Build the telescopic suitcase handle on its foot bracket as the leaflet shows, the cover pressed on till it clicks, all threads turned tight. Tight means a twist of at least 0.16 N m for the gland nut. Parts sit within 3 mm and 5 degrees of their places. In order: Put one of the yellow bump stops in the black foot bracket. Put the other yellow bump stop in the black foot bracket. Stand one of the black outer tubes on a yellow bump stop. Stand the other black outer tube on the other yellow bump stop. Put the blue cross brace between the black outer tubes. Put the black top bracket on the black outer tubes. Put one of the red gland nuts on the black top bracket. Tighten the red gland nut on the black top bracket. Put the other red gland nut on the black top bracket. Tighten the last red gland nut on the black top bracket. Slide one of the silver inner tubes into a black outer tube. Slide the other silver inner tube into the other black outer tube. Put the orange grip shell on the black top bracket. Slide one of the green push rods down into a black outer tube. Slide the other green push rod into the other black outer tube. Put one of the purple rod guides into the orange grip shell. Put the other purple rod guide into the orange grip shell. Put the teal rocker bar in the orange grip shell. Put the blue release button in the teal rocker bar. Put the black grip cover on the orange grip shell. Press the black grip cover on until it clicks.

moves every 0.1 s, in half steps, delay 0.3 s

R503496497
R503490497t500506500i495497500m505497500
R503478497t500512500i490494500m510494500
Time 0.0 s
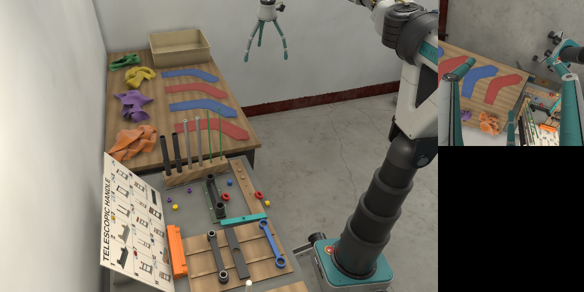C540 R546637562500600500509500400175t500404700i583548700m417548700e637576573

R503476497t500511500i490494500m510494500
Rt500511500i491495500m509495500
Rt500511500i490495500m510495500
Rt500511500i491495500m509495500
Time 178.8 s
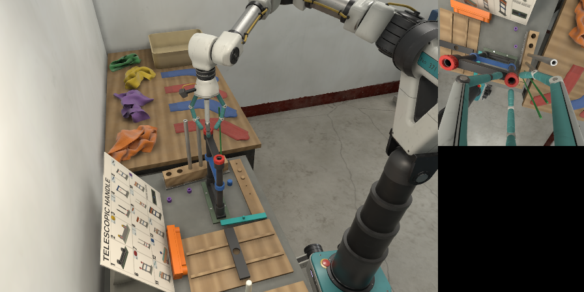C540 R488661462500600499492501600045t500471699i525514699m475514699e554560520

R503498497501382502500e500510503
R503498497500380500500
R503496500500380500500e501510504
R502498499500380500500
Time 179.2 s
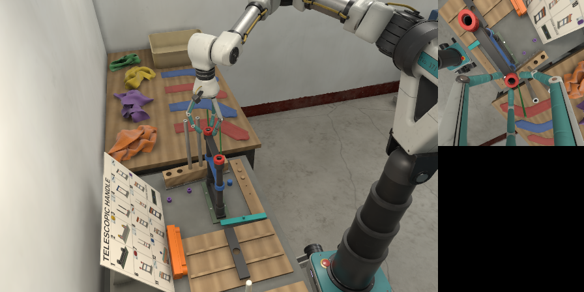C540 R488661462501600500429501570045t500471699i525514700m475514699e554562520

R502498499498382501500e500508503
R503498497500382500500
R503496497500382500500
R503496497500380500500e500510503
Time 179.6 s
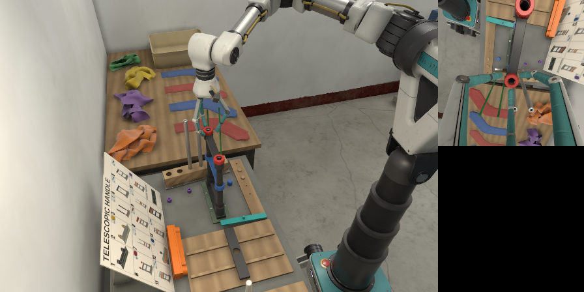C540 R488661462500600500400500502045t500471699i525514700m475514699e554563521

R503498497500380500500
R503498497500380500500e503504503
R503498497500382500500
R502496499500382500500
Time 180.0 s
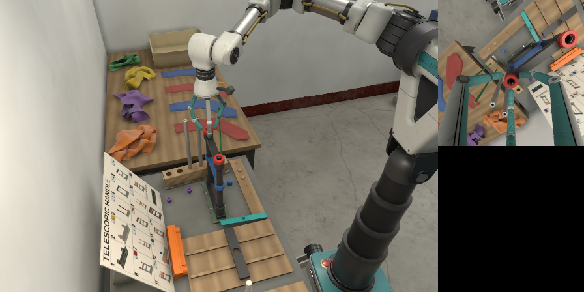C540 R488661462500600500425500434045t500471699i525514700m475514699e554565522

R503498497500382500500e500510503
R502498499498380501500
R503498497500380503500e504502505
R503498497501380502500
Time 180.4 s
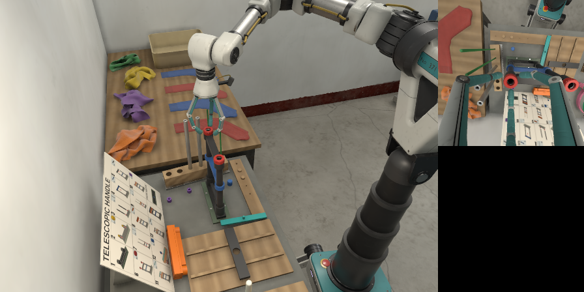C540 R488661462501600500490500401045t500471699i525514700m475514699e554566522

R503496497501388502500
R503496497500422500500
hold
hold
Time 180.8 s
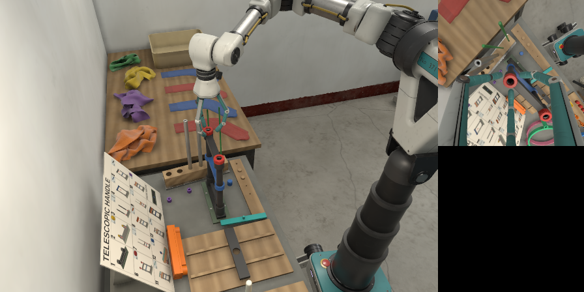C540 R488661462500600500560500420045t500471699i525514700m475514699e555566522

Rt500502501i497498500m502499500
Rt500504501i495497500m504498500
Rt500505500i495497500m504498500
Rt500506500i496498500m504497500
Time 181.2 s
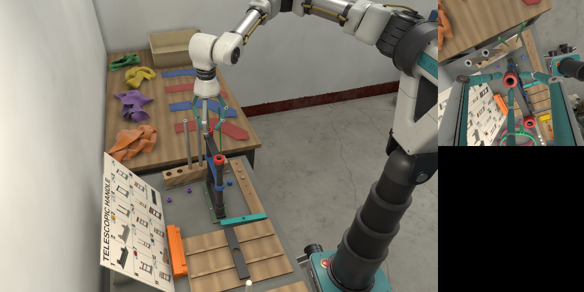C540 R488661462500600500578500438045t500471699i525514700m475514699e555567523

Rt500501500i499499500m500499500
Rt500505499i493496498m506496499
Rt500511497i486492495m513493496
Rt500517495i480488493m520489493
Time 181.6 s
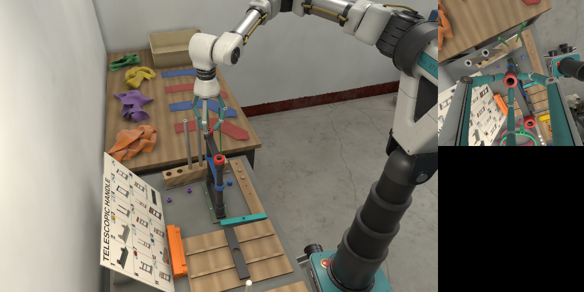C540 R488661462500600500578500437033t500477700i519511700m480512699e555567523

R502498499500508500500t500515495i481489493
R502498499500544500500t500512496i483490494m517490494e499496498
R503498497500588500500t500511497i484491495m515491495
R503498497500618500500
R503498497500628500500i483492494e497496497
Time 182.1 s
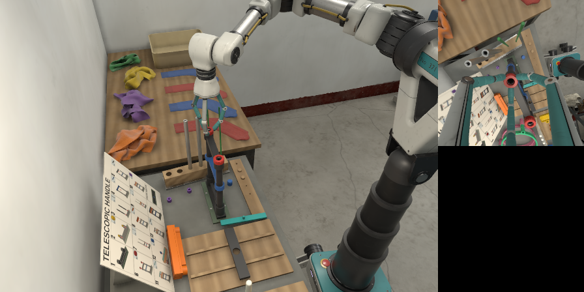C540 R488661462500600500576500435028t500480699i517509699m482511699e555567523

R503498497502630499500t500511497
R503498497502632499500e499490496
R502498499500632500500t500510497i484492494m514490495
R502498499500632500500
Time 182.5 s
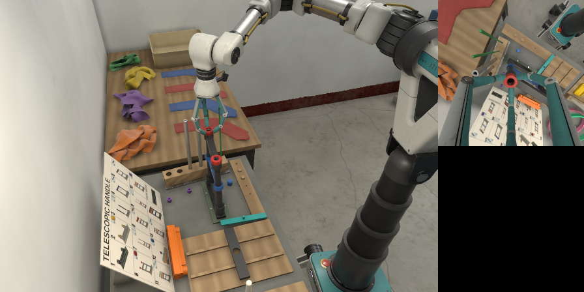C540 R488661462500600500515500401028t500480699i517510699m482511699e555567523

R502498499500630500500e497498497
R503498497500630500500t500511497i483492494
R503498497500630500500i483491494m516490494e500488497
R503498497500632500500t500512497i482491494
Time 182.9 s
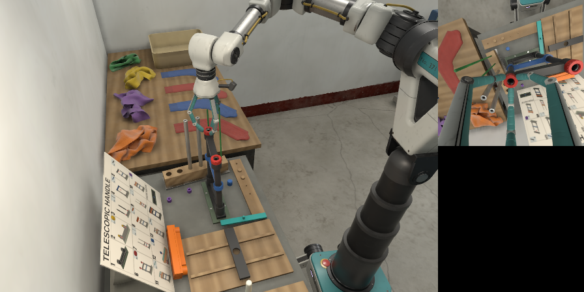C540 R488661462500600500438500422028t500480699i517510699m482511699e554565522

R502498499500632500500
R502498499500632500500t500511497i483491494e497498497
R502498499500630500500
R503498497500630500500i484492494m515491495e500490497
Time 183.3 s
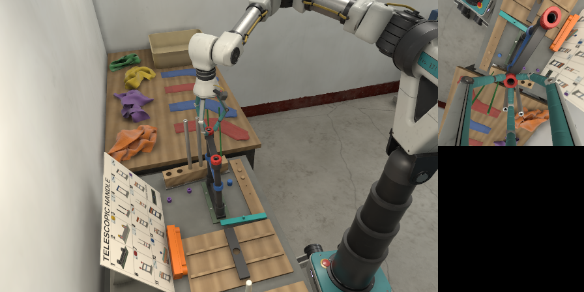C540 R488661462500600500400500492028t500480699i517510699m482510699e554563521

R503498497500632500500
R503498497500632500500
R503498497500632500500e502492499
R502498499500624500500
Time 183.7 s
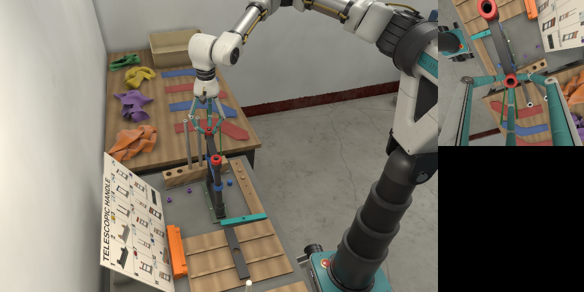C540 R488661462500600500426500567028t500479699i517510699m482510699e554562521

R503496497500586500500
hold
hold
hold
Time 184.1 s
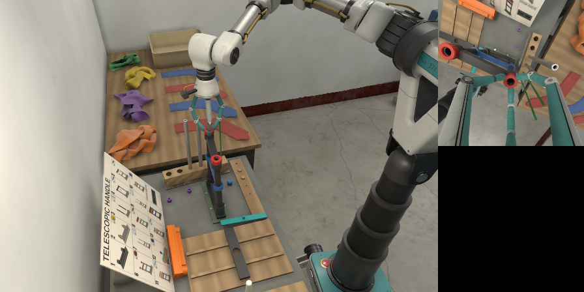C540 R488661462500600499496501600028t500480699i517510699m482511699e554560520

hold
hold
hold
R500496497
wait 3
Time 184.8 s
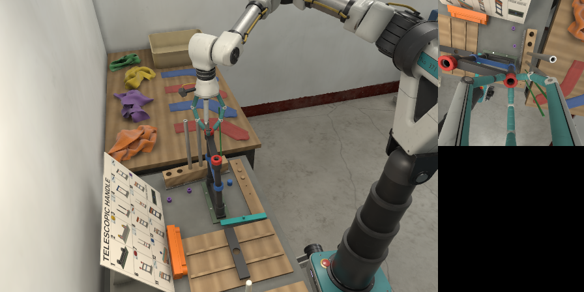C540 R488661462500600499506501600028t500480699i517510699m482511699e554560520

Rt500508498i487494496m511493496
Rt500503499i496498499m504498499
Rt500499500i501500500m499500500
Rt500499500i501501500m499500500
Rt500498500i501501500m499501500
Rt500498500i502501500m498501500
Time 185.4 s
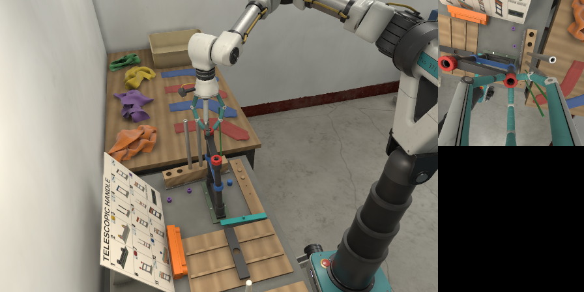C540 R488661462500600499506501600029t500479699i517510699m481511699e554560520

Rt500495500i505503500m495503500
Rt500495500i505503500
Ri504502500
Ri502501500
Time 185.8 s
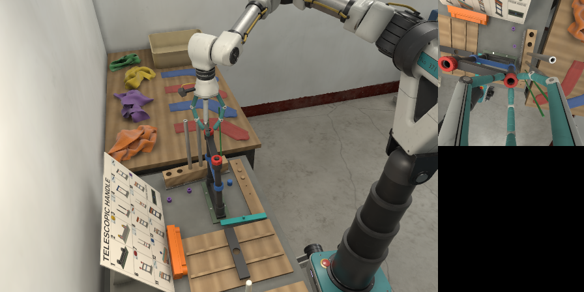C540 R488661462500600499506501600035t500476699i520512700m479512699e554560520

R503498497500494500500t500499500
R503498497500458500500
R503498497501418502500e500506503
R503498500501390502500
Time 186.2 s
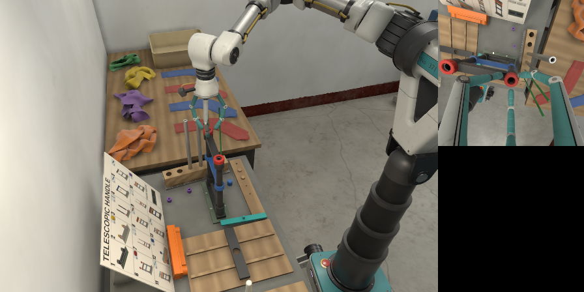C540 R488661462500600499506501600045t500472699i525514700m475515699e554560520

R504498499500382500500
R504498499500380500500e501512504
R502496499500378500500
R502496499500378500500
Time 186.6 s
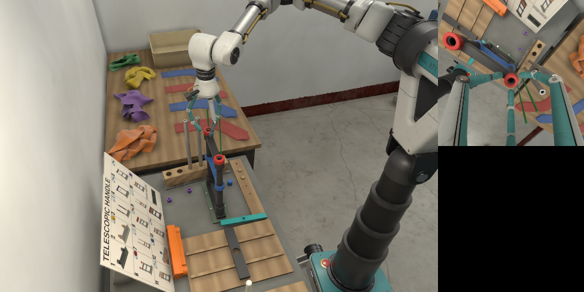C540 R488661462500600500457500590045t500471699i525514700m475515699e554561520

R503496497500378500500e500510503
R503498497500378500500
R503498497500378500500
R503498497500380500500e500510503
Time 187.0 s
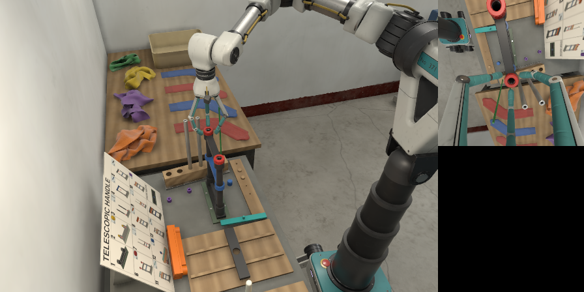C540 R488661462500600500407500536045t500471699i525514700m475515699e554563521

R502498499500380500500
R500496497500378500500e503502503
R503498497500378500500
R503498497500378500500
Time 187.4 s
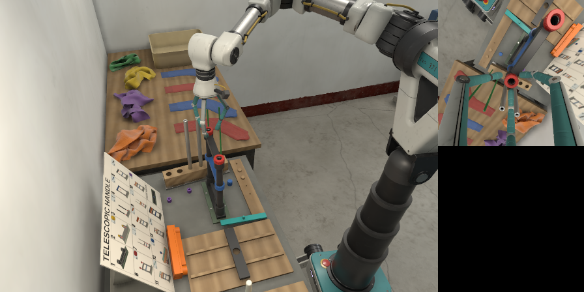C540 R488661462500600500408500462045t500471699i525514700m475515699e554564521

R503498497500378500500e500510503
R503496497500378500500
R503496497500378503500e504502505
R503498497500380503500
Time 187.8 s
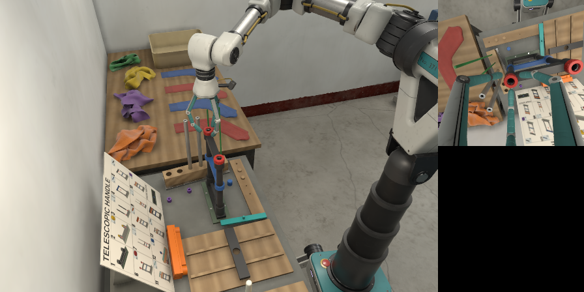C540 R488661462501600500460500408045t500471699i525514700m475515699e554565522

R502498499500386500500
R502496499500422500500
R503498497500460500500
R503498497
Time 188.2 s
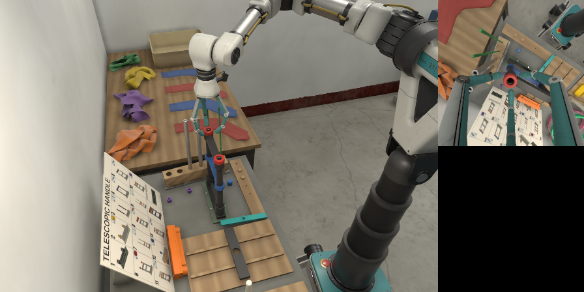C540 R488661462500600500534500406045t500471699i525514700m475515699e555566522

Rt500502500i497499500m502499500
Rt500504500i495497500m504498500
Rm504498500
Rt500504500i496497500m504498500
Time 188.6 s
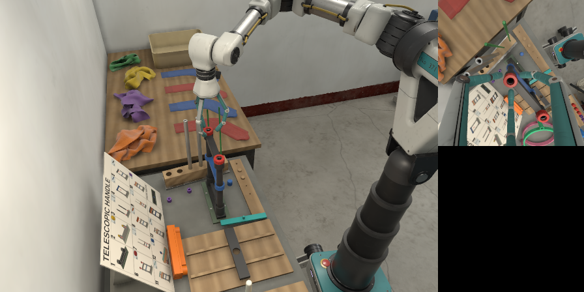C540 R488661462500600500557500418045t500471699i525514700m475515699e555567522

Rt500504500i497498500m504498500
Rt500504500m503498500
Ri495497499m504497499
Rt500508497i487493495m511493496
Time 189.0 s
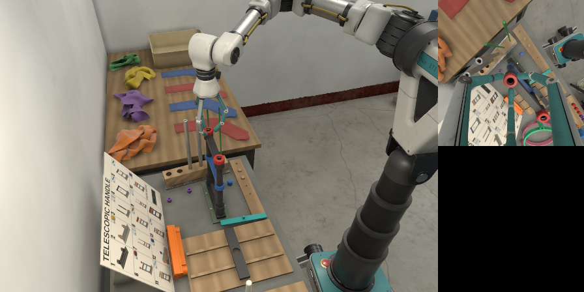C540 R488661462500600500557500418033t500476699i519511700m480512699e555567522

Rt500513495i481489492m518489493
Rt500514496
R503496497500508500500i483489494
R503496497500540500500m517491494e499496498
R503496497500578500500t500513496
R502496499500604500500i482489493
R502498499500612500500e497498497
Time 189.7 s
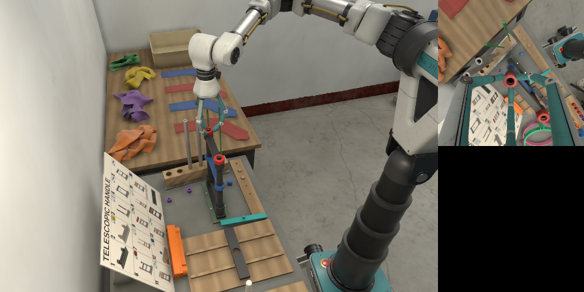C540 R488661462500600500556500417028t500479698i516510699m482510699e555567522

R502498499502614499500
R503498497502614499500e500490497
R503496497500616500500i481490493m515489494
R503496497501616502500
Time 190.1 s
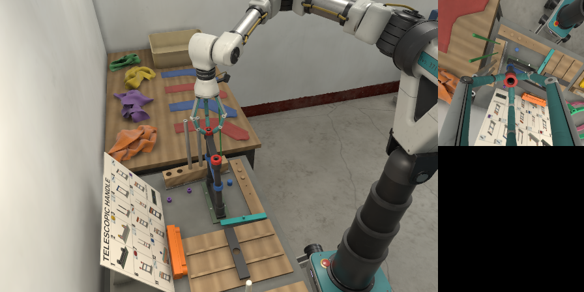C540 R488661462500600499504499400028t500479698i518509699m484511699e555566522

R503498497500616500500e499498498
R502498499500614500500
R502498499500614500500
R503498497500614500500e502492499
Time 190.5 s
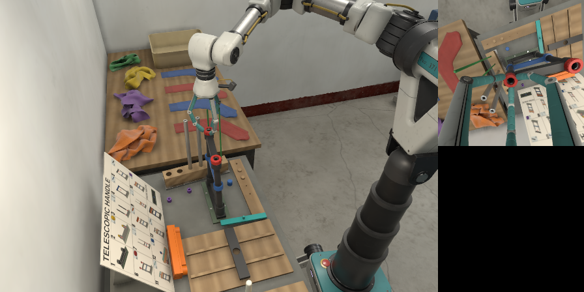C540 R488661462500600500437500422028t500479698i517510699m483511699e554565522

R503498497500616500500
R503496497500610500500
R502498499502576499500
hold
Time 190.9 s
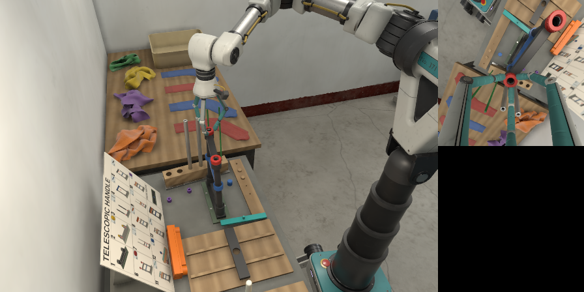C540 R488661462500600500401500483028t500479698i517510699m483510699e554564521

hold
hold
hold
R503498497501542502500m514488494e501498502
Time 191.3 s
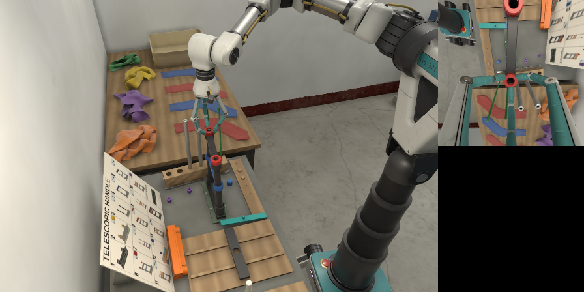C540 R488661462501600500406501533028t500479698i518509699m484511698e554563521

R503498497501578502500
R503496497500572500500
R503496497500538500500
Ri481495494m513484494
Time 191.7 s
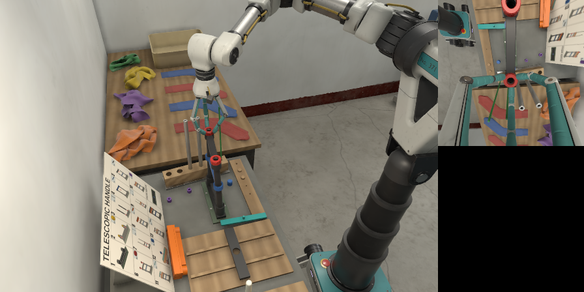C540 R488661462501600500408501539028t500479698i518509699m484511698e554563521

hold
Ri481497494m512482494
R500498497500508500500
R500498497500544500500e502492499
